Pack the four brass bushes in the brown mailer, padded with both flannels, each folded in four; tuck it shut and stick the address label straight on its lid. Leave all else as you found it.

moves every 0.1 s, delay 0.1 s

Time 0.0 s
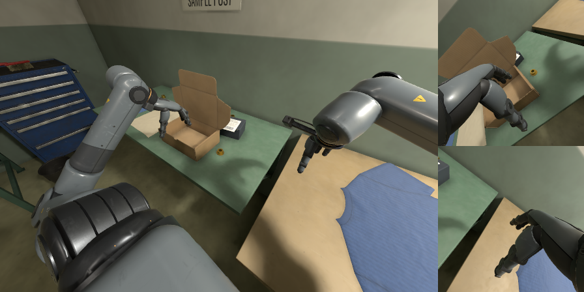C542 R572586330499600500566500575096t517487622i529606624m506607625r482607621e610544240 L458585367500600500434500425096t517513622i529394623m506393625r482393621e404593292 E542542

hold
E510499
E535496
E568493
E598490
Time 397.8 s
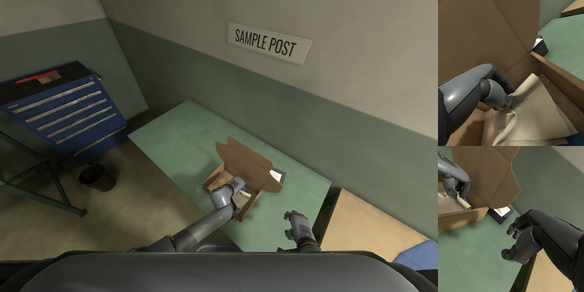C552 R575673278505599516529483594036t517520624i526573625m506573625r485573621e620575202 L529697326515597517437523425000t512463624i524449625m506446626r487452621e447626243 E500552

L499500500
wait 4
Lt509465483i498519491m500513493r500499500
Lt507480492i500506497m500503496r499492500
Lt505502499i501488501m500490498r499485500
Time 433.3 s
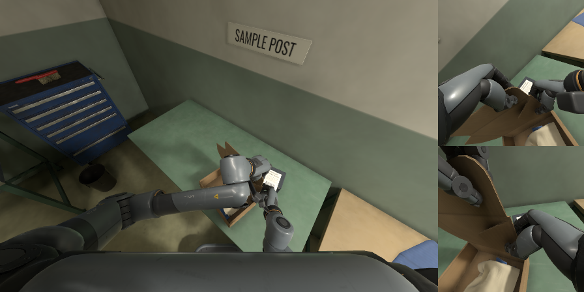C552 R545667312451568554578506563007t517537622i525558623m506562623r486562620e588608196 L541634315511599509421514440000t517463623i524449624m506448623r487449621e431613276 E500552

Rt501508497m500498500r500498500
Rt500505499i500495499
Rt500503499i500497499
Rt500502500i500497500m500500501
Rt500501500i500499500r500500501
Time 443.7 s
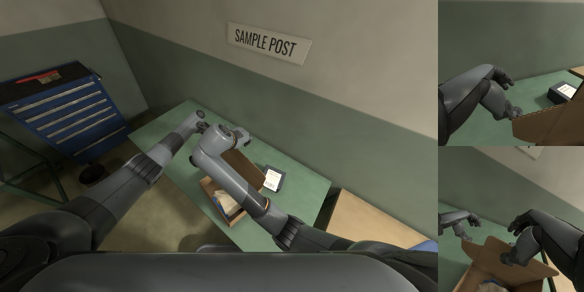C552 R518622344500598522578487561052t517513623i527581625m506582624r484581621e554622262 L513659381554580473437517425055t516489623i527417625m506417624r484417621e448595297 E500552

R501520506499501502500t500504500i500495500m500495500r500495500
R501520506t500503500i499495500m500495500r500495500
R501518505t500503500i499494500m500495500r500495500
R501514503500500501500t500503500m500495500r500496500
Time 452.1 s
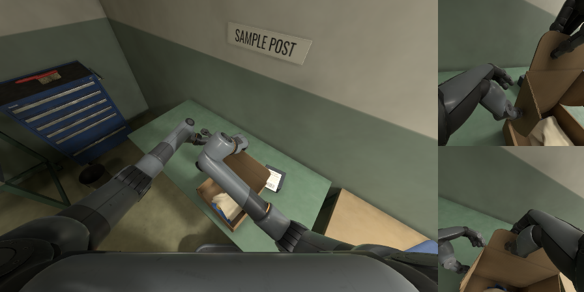C552 R519634347497598521579489561000t517537623i524551624m506553624r487554622e556623259 L504662358552564443425503435058t517491623i527417625m506416624r484416621e439602291 E500552

Lt501501500
L500499497499499500500
L500498494
L501497493499499500500t501500500i500501500m500501500r500501500
L501497493499499500500
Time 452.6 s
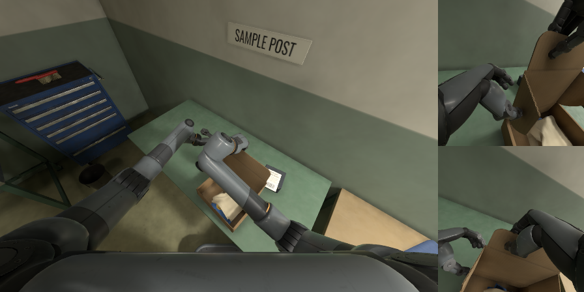C552 R519634347497598521579489561000t517537623i524551624m506553624r487554622e556623259 L504662357552563443425503434058t517490623i527417625m506416624r484416621e438603289 E500552

L501498494499499500500
L501498494499499500500t501499500r500501500e492502495
L502499494498499500500e493502496
L503500494r500501500
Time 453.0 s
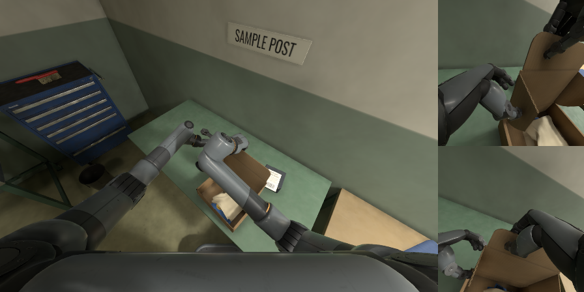C552 R519635347497598521579489561000t517537623i524551624m506553624r487554622e556623259 L504661354553563443426501433056t516489623i527417625m506417624r484417621e435605287 E500552

L504500495498498500500i500501500m500501500
L504500495t501499500i500502500m500502500r500502500
L505501495499498500500t501496500m500501500
L505501496499499500500t501492500i500504500m500502500r500502500
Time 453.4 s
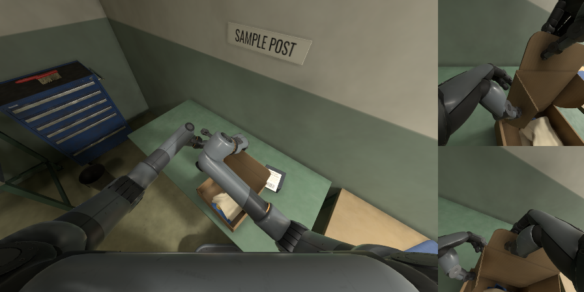C552 R519634347497598521579489561000t517537623i524551624m506553624r487554622e556623259 L505661352554561442427500432054t516488623i527418625m506418624r484418621e433607285 E500552

L505501496498499500500t501487500i500506500m500503500
L505501496498498500500t502487499i499507500m500504500r500503500
L504500497t502488498i499507499m500505499
L503500498499499500500t501504500i500499500m500502500
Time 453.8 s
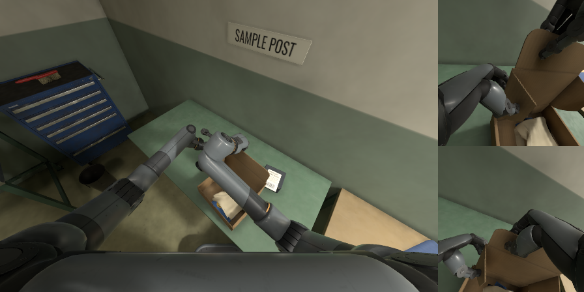C552 R519634347497598521579489561000t517538623i524551624m506553624r487554621e556623259 L507662351555560442428498430038t516477623i526425625m506421624r485421621e433608283 E500552

L503500498499499500500i500498500m500502500r500502500
L503500498499499500500t501505501i500499500r500502500
L503500498499499500500t501499500i500502500m500500501r501507500
L503500498499499500500t502493500i500505500m500501500
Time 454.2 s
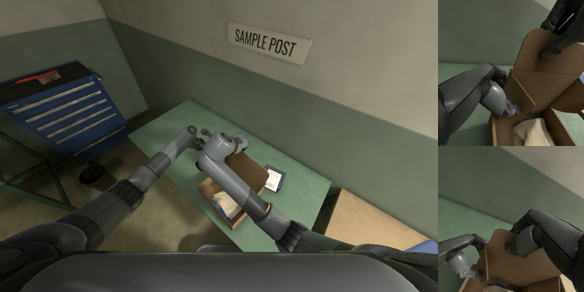C552 R519634347498598521579489561000t517538623i524551624m506553624r487554621e556623259 L509662350556559442429497429041t515481623i526424625m506424624r485423621e433608283 E500552

L503501498
L502501498r500501500
L502500498t501494500i500502500m500502500r500501500
L502500498t501494499i500502499
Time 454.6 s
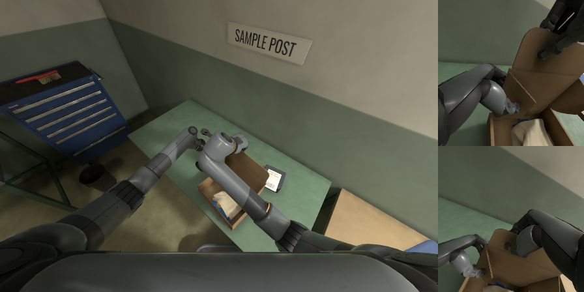C552 R519634347498598521579489561000t517538623i524551624m506553624r487554621e556623259 L510662350556559442430496429035t516478623i526428625m506424624r485427621e433609282 E500552

L502500499i500503499m500502500
Rt505519493i499491496m500496498r501492496 L503500499t501494499i500503500m500502500
Lt501494499i500504500m500502500r500502500
L502500499t501493499m500502500
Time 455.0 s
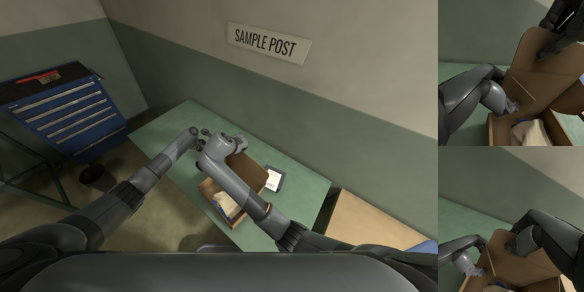C552 R519634347498598521579489561000t517538623i524551624m506553624r487554621e556623259 L511662349556559442430496429030t516475623i526430624m506427624r485428621e433609282 E500552

L502500499t501492498i500505499m500502499
L502500498t501491498i500505499m500503499r500502500
Lt501490498i500506499
Lr500502499
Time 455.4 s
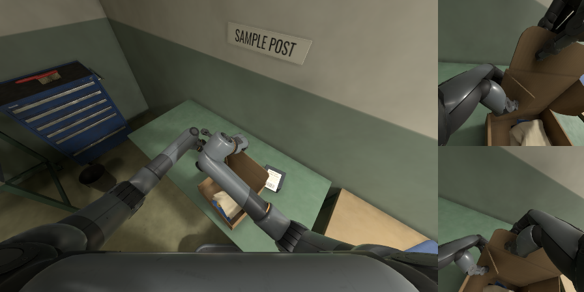C552 R519634347497598521579489561000t517537623i524551624m506553624r487553621e556623259 L511662349556559442430496429024t516471622i525432624m506430623r485429621e434609282 E500552

L500500499t501492498i500507498m500502500r500503499
Lt501491498i499508498m500504500
Lt501491498i499509498
Lt501491497i499509498m500504499r500502500
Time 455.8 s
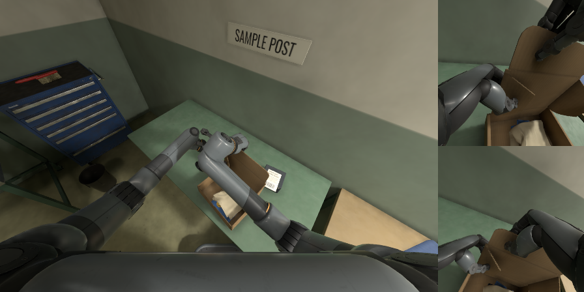C552 R519634347497598521579489561000t517537623i524551624m506553624r487553621e556623259 L511662349556559442430496429017t517467622i525434624m506432624r485431620e434609282 E500552

Lt501490497i499510498m500504499
R500499500 Lt501490497i499510498m500504499r500501500
Li499510497m500504499r500502500
Lt501491497i499510497m500504499
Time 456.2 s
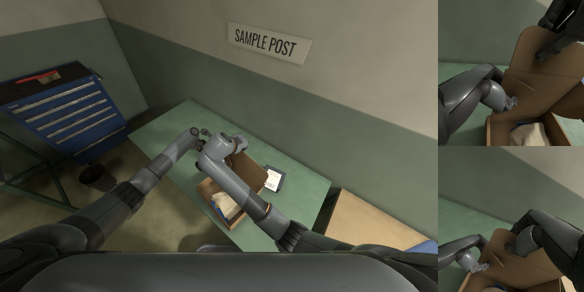C552 R519634347497598521579489561000t517537623i524551624m506553623r487553621e555623259 L511662349556559442430496429008t517461621i525438624m506436623r486433620e434609282 E500552

Li499510497m500504499
Lt500493498r500502500
Lt500493498
Lt500494499i500507498r500501500
L499500500t500498499i500503499m500501500r500499500
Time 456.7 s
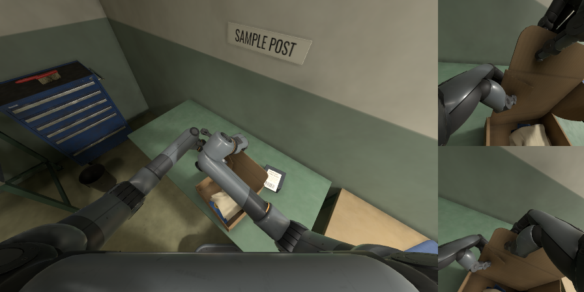C552 R519634347497598521579489561000t517537623i524551624m506553623r487553621e555623259 L511662349556559442430496429004t517459621i525440623m506438622r486436620e434609282 E500552

L499499503t500500499i500501500m500501500r500499500
L499499505t500501500i500499500m500499500r500498500
L498498506t500499500i500501500m500501500r500499500
Lt500498499i500501499m500500499
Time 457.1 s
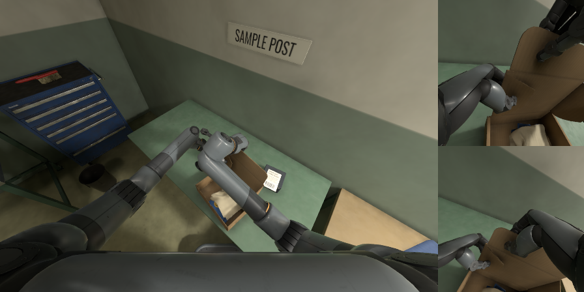C552 R519634348497598521579489561000t518538623i524552625m506553623r487552621e555623259 L511662350556559441430496429009t517462621i525438624m506437623r486434620e434609283 E500552

L497499502t501498499i500500499m500500499r500498500
L497499501t501507500i501493500m500493500r499493500
L497499502t501506500i500496500m500496500r500498500
L497499502t500513501i501491500m500491500r499494500
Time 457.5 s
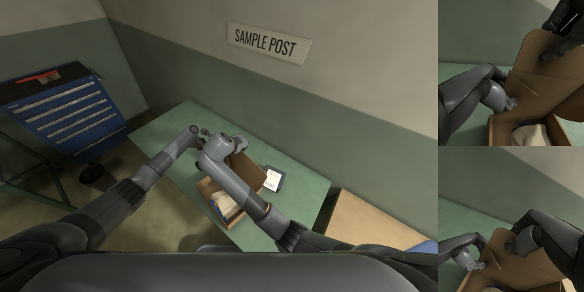C552 R519634348497598521579489560000t518538623i524552625m506553623r487552621e555623259 L510661351556559442430496429017t517467622i525434624m506432623r485430620e435608284 E500552

L498499501t500511501i500497500m500496500r500498500
L497500501t501517501i501492501m500492501r499492500
L495500501t501513501i500497501m500497501r500496500
L494499502t501516500i501492501m500492501r499492500
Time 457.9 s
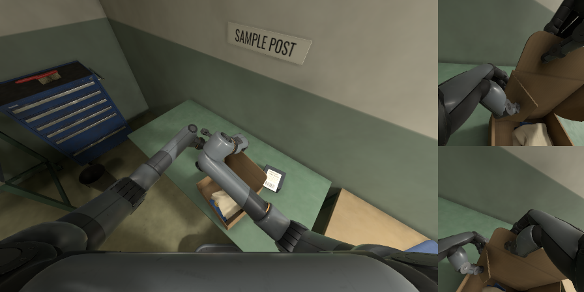C552 R519634347497598521579489560000t518538623i524552625m506553623r487552621e555623259 L509661352556559442430496429040t517482623i526427624m506425624r485425621e434608284 E500552

L494499503t500509500i500497500m500497500r500498500
L494500504t500511499i501493500m500494500r499494500
L494500505r500497500
L494500506t500502500i501494500m500496500r500496500
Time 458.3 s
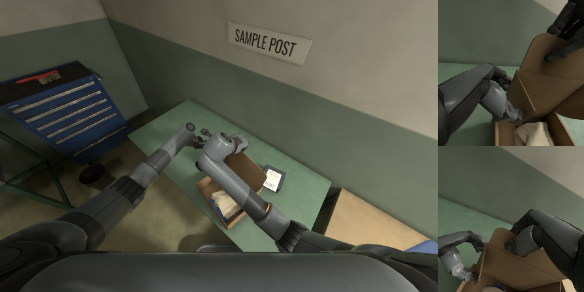C552 R519634347497598521579489560000t518538623i524552625m506553623r487552621e556623259 L506661354556559442430496429060t517496623i527420625m506419624r484419621e434607285 E500552

Rt503518493i499490496m500497499r500494497 L494499507t500496501m500497500r500497500
L494500507t500493501
L495500508t500498501
L496500509t500497500i500499500
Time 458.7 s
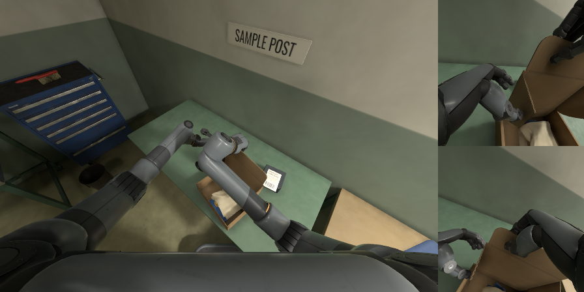C552 R519634348497598521579489560000t517538623i524552625m506553624r487552621e556623259 L503661357556559442430496429061t517493623i527416625m506416624r484415621e435605288 E500552

L496499509
L492495512502500501500
L487489515505501502500
L483483516507501503500
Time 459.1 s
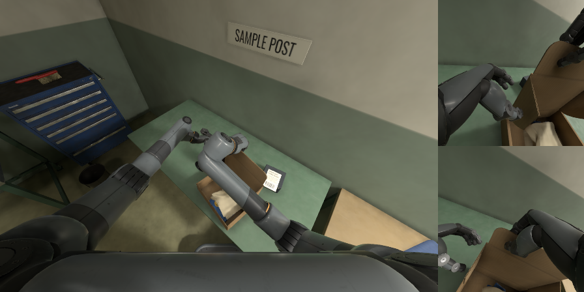C552 R519634347497598521579489560000t517538623i524552625m506553624r487552621e555623259 L500660361555560443429497429060t517491623i527415625m506416624r484415621e437601292 E500552

L481478516508500504500
L482473512510498505500
L483470508512497506500
L484469505512497507500
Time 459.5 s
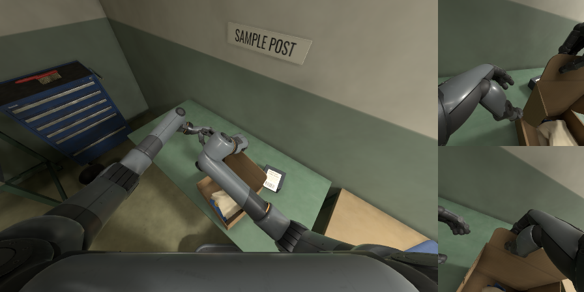C552 R519634347497598521579489560000t517538623i524552625m506553624r487552621e555623259 L492650368551571452430502428059t517491623i527415625m506416624r484415621e431599291 E500552

L486470504512497506500e471498488
L488473503510497505500
L490478503508497504500
L494487503505498503500
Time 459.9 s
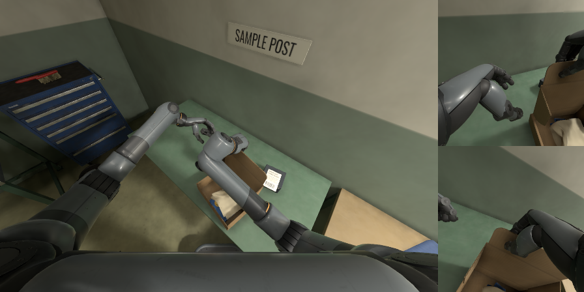C552 R519634348497598521579489560000t517538623i524552625m506553624r487552621e556623259 L486638371546583468434508426059t517491623i527415625m506416624r484415621e418599286 E500552

L498496501
hold
hold
R500499499501500498500 L500500499
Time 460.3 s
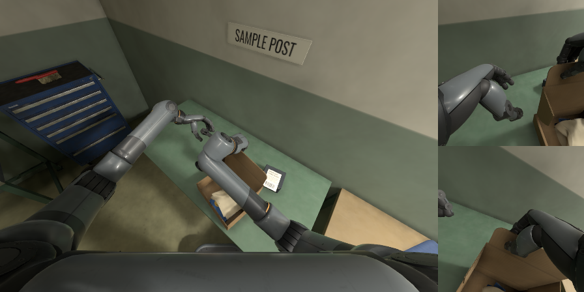C552 R519634347497598521579489560000t517538623i524552625m506553624r487552621e556623259 L485636371545585471434509425059t517491623i527415625m506416624r484415621e416599285 E500552

R498499498503500495500
R497499497506500493500e507499503
R498499498507499492500
R499500498507499492500
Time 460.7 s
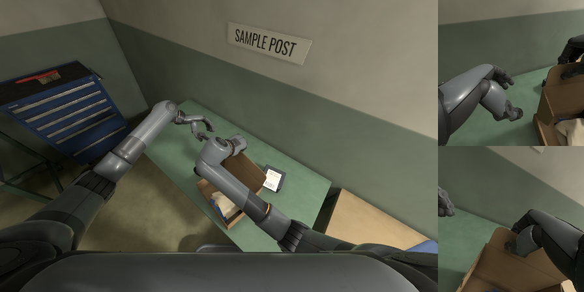C552 R519634347505596527577479560000t517538623i524552625m506553624r487552620e557623259 L485636371545584471434509425059t517491623i527415625m506416624r484415621e416599285 E500552

R498500498506499492500
R498500497506499492500
R498500498507500492500i499488495m500496498r500496498
R498500498507500492500
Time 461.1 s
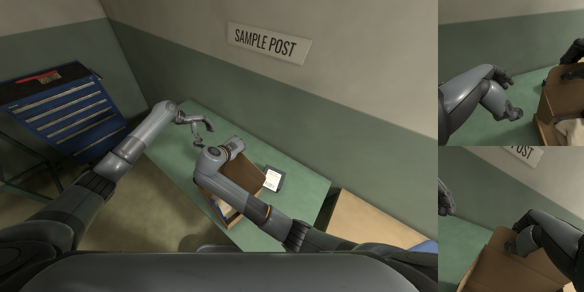C552 R518634347516592537573464558000t518538623i524553625m506553624r487551620e560623260 L485636371545584471434509425059t517491623i527415625m506416624r484415621e416599285 E500552

R498500498506500492500
R498500498506500493500
R498501499507500493500
R498501498507500492500
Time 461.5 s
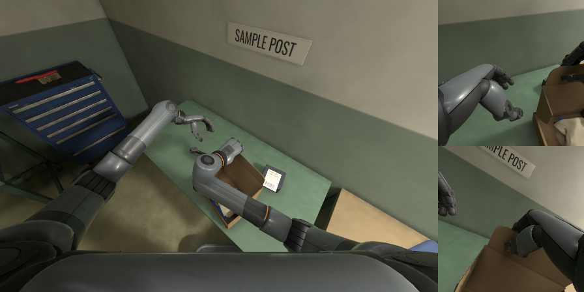C552 R518634346525585545568451554000t518538623i524553625m506552624r487551620e561622261 L485636371545584471434509425059t517491623i527415625m506416624r484415621e416599285 E500552

R498501498507500492500
R498501498507499492500
R498501498507499492500
R497501498507500492500
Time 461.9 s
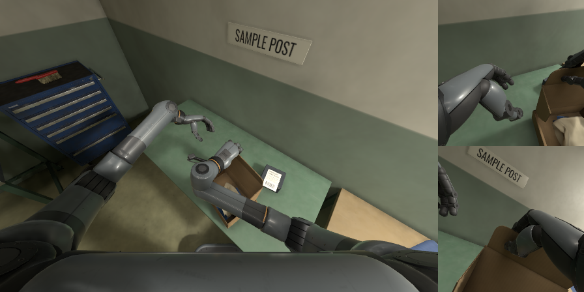C552 R517635346534577554561438550000t518538623i524553625m506552623r487550620e562622262 L485636371545584471434509425059t517491623i527415625m506416624r484415621e416599285 E500552

R497500498507500492500
R497500497507499492500
R498501497507499493500i499486494m500498499r500499500
R498502497506500494500
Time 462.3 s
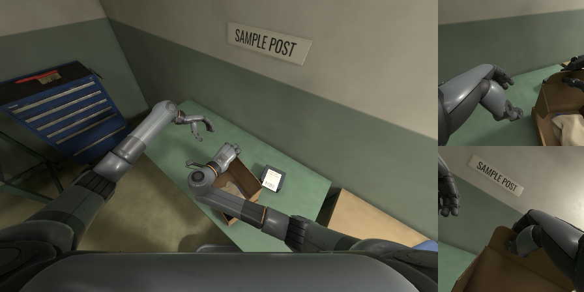C552 R516635345542567561553428544000t518538623i524554625m506552623r487550619e562622263 L485636371545584471434509425059t517491623i527415625m506416624r484415621e416599285 E500552

R498502498506500494500
R497501498506499493500
R497501498506499493500
R497501497506499494500
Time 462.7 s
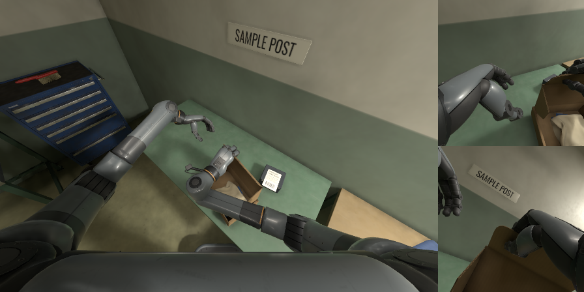C552 R515635344548559565546420538000t517538623i524553625m506552623r487550620e561621264 L485636371545584471434509425059t517491623i527415625m506416624r484415621e416599285 E500552

R497503497506499494500
R497503497506500494500
R497503497505500494500e493501497
R496504497505499494500
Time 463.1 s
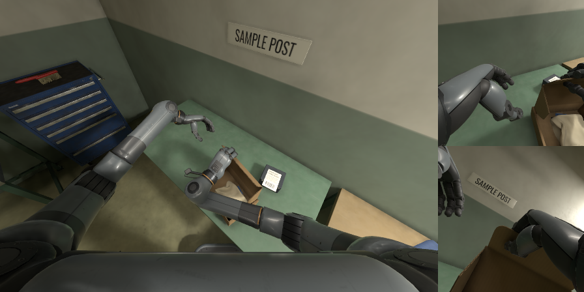C552 R514636343552550569540414532000t517538623i524553625m506552623r487550620e559621265 L485636371545584471434509425059t517491623i527415625m506416624r484415621e416599285 E500552

R497505496505499495500
R498504497504500496500
R498505498504500496500e494501497
R498505498504499496500e494502494
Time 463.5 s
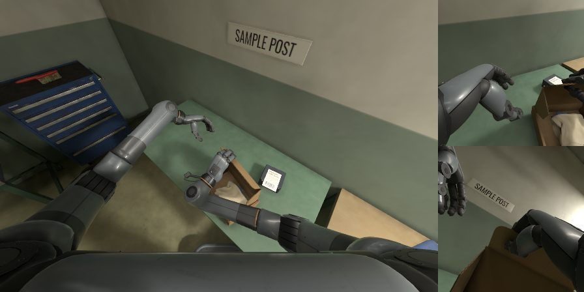C552 R513638342555543571534410528000t517538623i524554625m506552623r487550620e557621264 L485636371545584471434509425059t517491623i527415625m506416624r484415621e416599285 E500552

R498506498504499496500e495502495
R499507499503500496500e495501497
R500508499503500496500
R500509499503500496500t502516494i499484493m500496498
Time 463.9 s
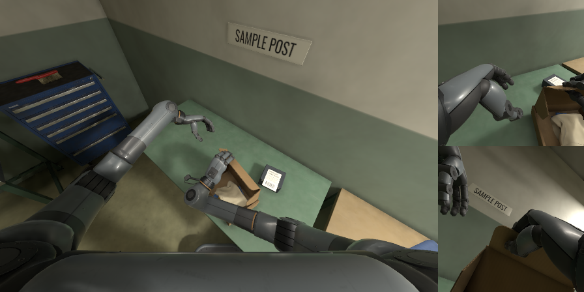C552 R511639342557536574529407523000t518539623i524554625m506553624r487551620e554622262 L485636371545584471434509425059t517491623i527415625m506416624r484415621e416599285 E500552

R501510500503500496500
R501510500503500496500
R502510500503500496500
R502511501503500496500
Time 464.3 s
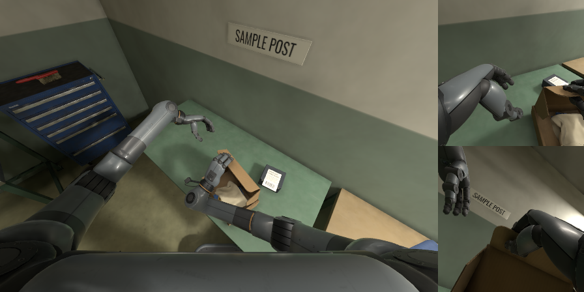C552 R510641341559528576522404518000t518540622i524554625m506554624r487552621e552621263 L485636371545584471434509425059t517491623i527415625m506416624r484415621e416599285 E500552

R503511501502500496500
R503511501502500496500
R503510501502500497500
R503510501502500497500
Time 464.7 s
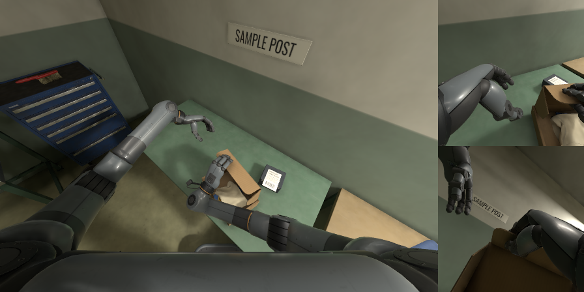C552 R510644340560520577516402513000t517539623i524553625m506554624r487553621e549621264 L485636371545584471434509425059t517491623i527415625m506416624r484415621e416599285 E500552

R503510501501500498500
R503510501501500498500
hold
R504504501500500500500
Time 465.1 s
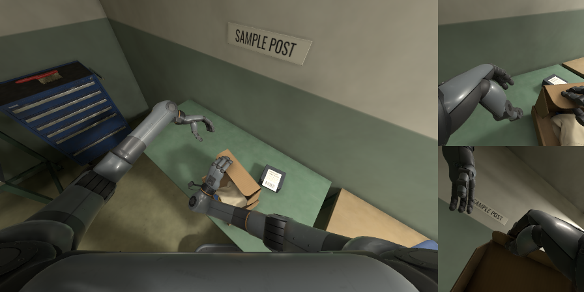C552 R510646340561515578511401510000t517538623i524553625m506554624r487554621e546620264 L485636371545584471434509425059t517491623i527415625m506416624r484415621e416599285 E500552

Ri499487495r500495498
R503504501
hold
R503503501
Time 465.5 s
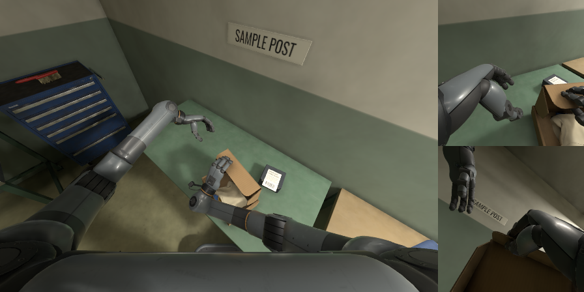C552 R510646340561514578511401510000t517538623i524552625m506554624r487554621e546620264 L485636371545584471434509425059t517491623i527415625m506416624r484415621e416599285 E500552

Rt502514495i499489495m500496498r500496498
R503501501499500502500t501505498i500496498m500498499r500498499e503499503
R502500501498500502500t500499500i500501500m500501500r500501500e505499504
R502499500498500503500t500499500i500501500e505501500
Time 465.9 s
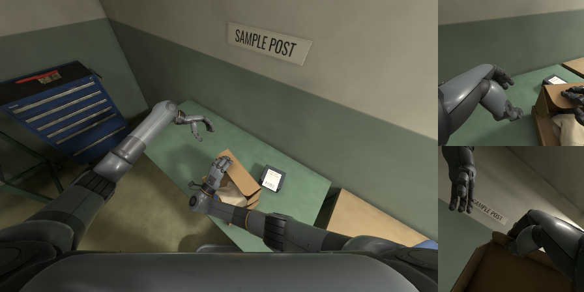C552 R510646341561515578512401510000t517537623i524553625m506554624r487554621e546620265 L485636371545584471434509425059t517491623i527415625m506416624r484415621e416599285 E500552

R501498500498500503500e505503497
R501497500498500502500t500499500i500500499m500501500r500501500e505502497
R501497500498500502500t500498500i500501500m500501500r500502500
R501497500498500503500t500492500i501510499m500508500r500505500
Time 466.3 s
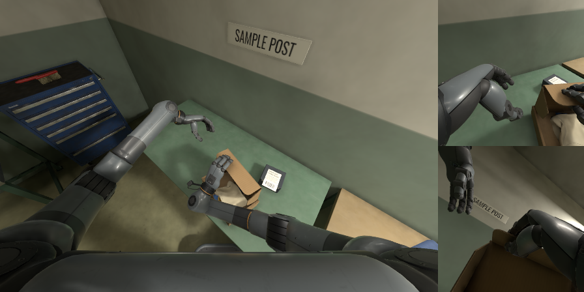C552 R510645340560519577515402513004t517536623i524556625m506557624r487556621e548620264 L485636371545584471434509425059t517491623i527415625m506416624r484415621e416599285 E500552

R501497500498500503500t500497500i501505499m500504500r500505500
R501497500498500502500t500493500i501509498m500509499r499511499e503502495
R500496500499500502500t500497501r499507499
R499495499499500502500t500491500i501510498m500510499r499508499
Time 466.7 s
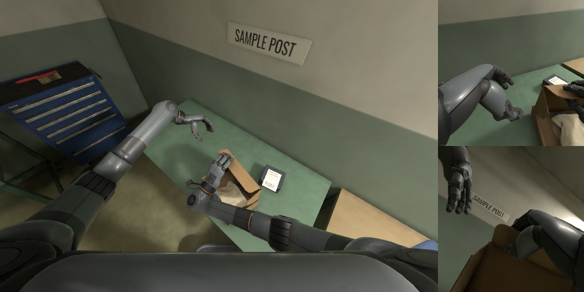C552 R510644340560524577518403515018t517530623i525566624m506565624r486565621e550621263 L485636371545584471434509425059t517491623i527415625m506416624r484415621e416599285 E500552

R499495499498500502500t500495500i501506499m500503500r500502500
R500496499498500502500t500491500i501510500m500506501r499506501
R499495499499500502500t500494500m500502501r500503501
R492491495497500504500t500490500i501506501m500507501r499508500
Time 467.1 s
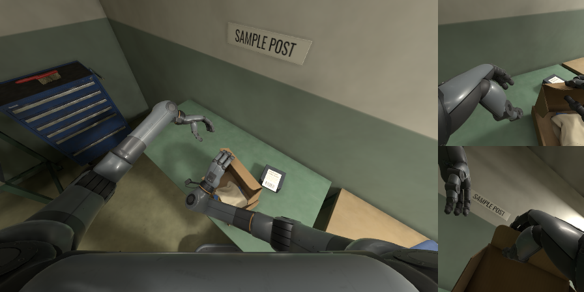C552 R510642340559527576522404518035t517522624i526576623m506572624r485571621e551621262 L485636371545584471434509425059t517491623i527415625m506416624r484415621e416599285 E500552

R485486490495499506500t500492500i500503501m500508500r499508500e494504487
R484484483494499507500i500501501e496506481
R489485477494499507500t500498500m500503500e502506480
R498489471494497505500e511508473
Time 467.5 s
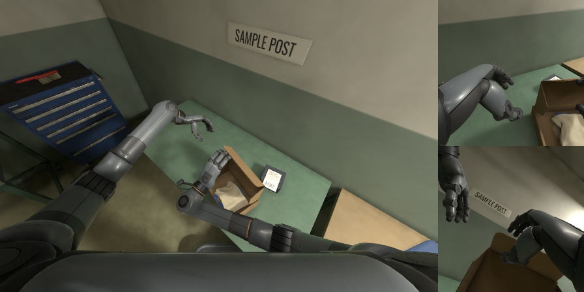C552 R504636334555539574530408526050t517514624i527580624m506580625r485579621e550623257 L485636371545584471434509425059t517491623i527415625m506416624r484415621e416599285 E500552

R508494468494495503500e520508467
R514497466495494502500
R516499464496494502500
R518500462495494503500
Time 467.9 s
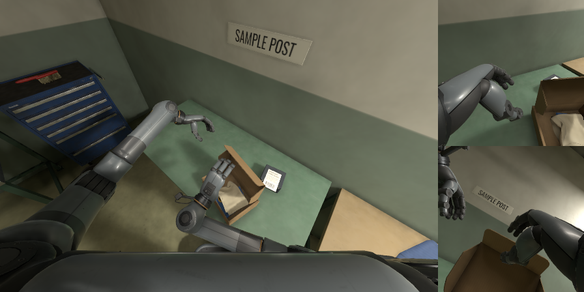C552 R507634320547548574532413536050t517514624i527580625m506580625r484580621e558626245 L485636371545584471434509425059t517491623i527415625m506416624r484415621e416599285 E500552

R519500460495494503500e530497458
R522502459495494502500e529493445
R526505460495494501500e534487451
R531510462496493500500
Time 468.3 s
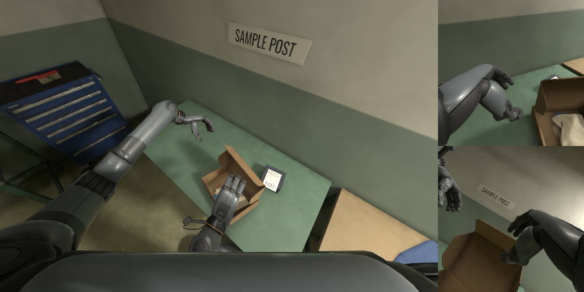C552 R516635303537556574532418547050t517514624i527580625m506580625r484580621e572624227 L485636371545584471434509425059t517491623i527415625m506416624r484415621e416599285 E500552

R535515465496492500500 L502499500
R538518468496492499500 L511495500501502503500
R539519469496493499500 L521488498502504507500
R539521474496493499500 L527483496502504509500
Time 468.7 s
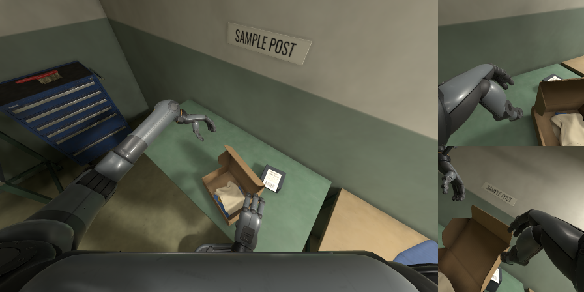C552 R532642288528561574525420555050t517514624i527580625m506580625r484580621e593614215 L488634371542586470432508427059t517491623i527415625m506416624r484415621e417598286 E500552

R540524482496493499500 L530480495503504510500
R538527497497495500500 L534479494504505511500
R535529511499496500500 L538478493504506512500
R532530519500496500500 L541481488504507513500
